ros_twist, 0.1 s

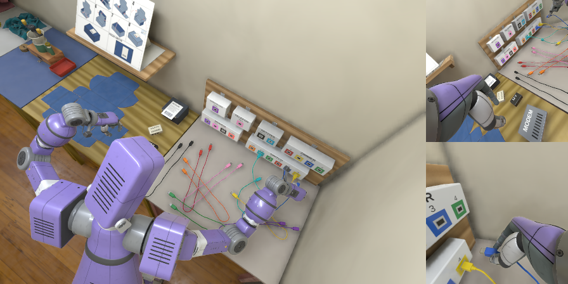R 512 -677 142, 58 -21 -78, -34 -94 -1, 3, tips 15 33 125, 17 59 126, 7 44 63, -10 43 56. L 459 219 263, 0 -1 -100, -82 57 0, 15, tips 15 -25 124, 15 -68 125, 6 -43 75, -10 -40 67. Base. Camera -33 -281 1251, 51 5 -86, 27 -96 10

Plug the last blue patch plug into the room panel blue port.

right_twist: {linear: {x: 0.043, y: 0.015, z: 0.205}, angular: {x: 0.00, y: 0.00, z: 0.00}}
right_gripper: {position: 0.000}
right_thumb: {thumb_x: 0.000, thumb_y: 0.000, thumb_z: 0.000}
right_index: {index_x: 0.000, index_y: 0.000, index_z: 0.000}
right_middle: {middle_x: 0.001, middle_y: 0.006, middle_z: -0.010}
right_ring: {ring_x: 0.000, ring_y: 0.000, ring_z: 0.000}
left_twist: {linear: {x: 0.000, y: 0.000, z: 0.000}, angular: {x: 0.00, y: 0.00, z: 0.00}}
left_gripper: {position: 0.016}
left_thumb: {thumb_x: 0.000, thumb_y: 0.000, thumb_z: 0.000}
left_index: {index_x: 0.000, index_y: 0.000, index_z: 0.000}
left_middle: {middle_x: 0.000, middle_y: 0.000, middle_z: 0.000}
left_ring: {ring_x: 0.000, ring_y: 0.000, ring_z: 0.000}
cmd_vel: {linear: {x: 0.000, y: 0.000}, angular: {z: 0.00}}
